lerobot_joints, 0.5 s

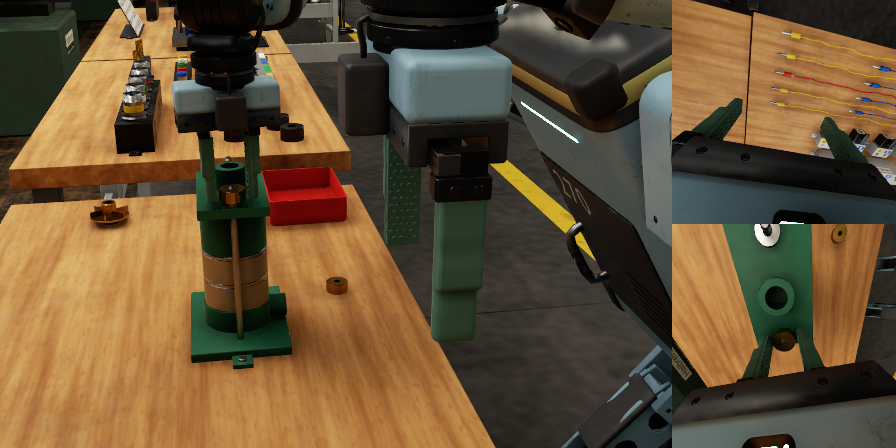R joints 149 15 -108 86 -61 82 148, 521 -43 205, 0 1 -100, -99 -12 0, 35. L joints 19 119 30 96 121 -102 20, 419 458 327, 0 0 -100, 0 100 0, 110. Torso joints 360. Base. Camera 520 867 516, -12 -92 -37, -99 13 -1
{"right_j1.pos": 148.8, "right_j2.pos": 14.9, "right_j3.pos": -108.4, "right_j4.pos": 85.6, "right_j5.pos": -61.3, "right_j6.pos": 82.4, "right_j7.pos": 147.6, "right_grip.pos": 32, "left_j1.pos": 19.4, "left_j2.pos": 119.0, "left_j3.pos": 29.8, "left_j4.pos": 96.5, "left_j5.pos": 120.8, "left_j6.pos": -101.9, "left_j7.pos": 20.2, "left_grip.pos": 100, "t1.pos": 359.5, "forward.pos": 0.0, "left.pos": 0.0, "turn_left.pos": 0.0}

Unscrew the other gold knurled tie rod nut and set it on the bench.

{"right_j1.pos": 143.0, "right_j2.pos": 16.1, "right_j3.pos": -100.3, "right_j4.pos": 85.4, "right_j5.pos": -67.7, "right_j6.pos": 88.1, "right_j7.pos": 82.8, "right_grip.pos": 18, "left_j1.pos": 19.3, "left_j2.pos": 118.9, "left_j3.pos": 29.8, "left_j4.pos": 96.5, "left_j5.pos": 120.8, "left_j6.pos": -101.8, "left_j7.pos": 20.2, "left_grip.pos": 100, "t1.pos": 360.4, "forward.pos": 0.0, "left.pos": -0.2, "turn_left.pos": 0.0}
